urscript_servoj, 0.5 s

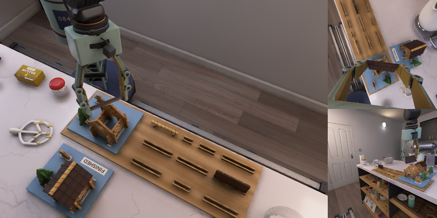R joints -23 33 113 -18 20 7, 756 263 206, 27 0 -96, 50 -85 14, 110. Torso joints 258. Base. Camera 1246 427 892, -55 2 -84, 4 100 0
servoj([-0.3938, 0.5714, 1.9799, -0.3069, 0.3565, 0.1199])
rq_move(95)
set_torso([0.258])
set_base([0.000, 0.000, 0.0000])

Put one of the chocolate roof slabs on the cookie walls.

servoj([-0.3131, 0.5865, 1.9165, -0.0402, 0.5591, -0.5244])
rq_move(98)
